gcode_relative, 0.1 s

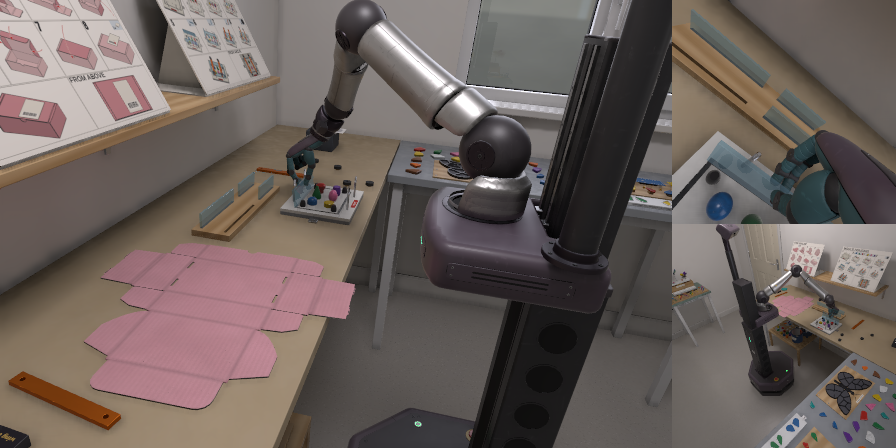R 502 -400 842, -13 1 -99, 99 3 -13, 1, tips 15 37 124, 23 53 125, 7 53 125, -10 43 56, -22 42 51. Base. Camera 174 812 1294, 16 -89 -42, -97 -21 7

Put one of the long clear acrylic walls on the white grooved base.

G91 G1 X0.0 Y-0.5 Z0.0 A0.4 B-1.3 C0.0 S0.0
